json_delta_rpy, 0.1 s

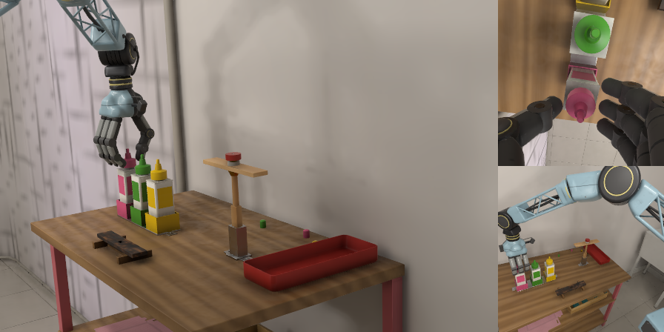R 677 598 166, 1 -1 -100, -97 -23 -1, 47, tips 0 -36 176, 30 34 178, 0 34 178, -30 34 179. Camera 165 -1229 516, 42 88 -21, 90 -44 -5

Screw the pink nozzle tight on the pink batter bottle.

{"arm": {"position": {"x": -0.2, "y": -0.3, "z": -0.4}, "rotation": {"roll": 0.1, "pitch": -0.2, "yaw": 9.9}}}
